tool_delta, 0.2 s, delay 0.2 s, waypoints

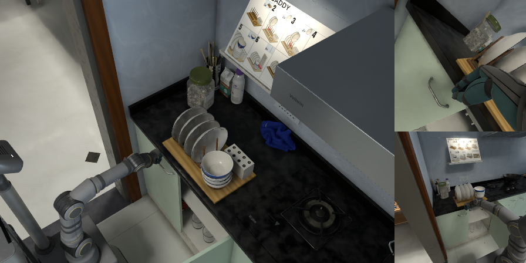R -184 1514 1075, 10 98 15, 54 -18 82, 0, tips 12 36 104, 18 43 105, 4 41 105. Base. Camera 2323, 0 77 64, 100 0 0

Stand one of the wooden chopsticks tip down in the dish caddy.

R500508456501500500500t501503499i499497499m500499500 B500500500
